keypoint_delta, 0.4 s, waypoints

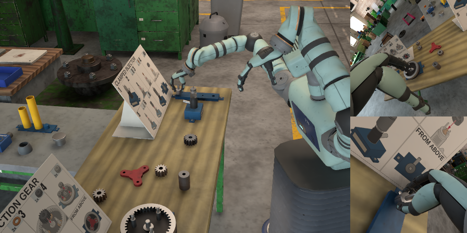R -31 840 1583, 0 100 0, -94 0 35, 21, tips 13 22 105, 18 55 106, 4 55 105. L 208 487 927, 0 100 0, 99 0 16, 81, tips 13 10 103, 18 -89 104, 3 -90 105. Base. Camera 880, -3 53 85, 100 5 0

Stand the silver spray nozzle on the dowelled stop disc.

R508445482483501505514501496t501508498i500495499m500497499 L500500500 B500500500
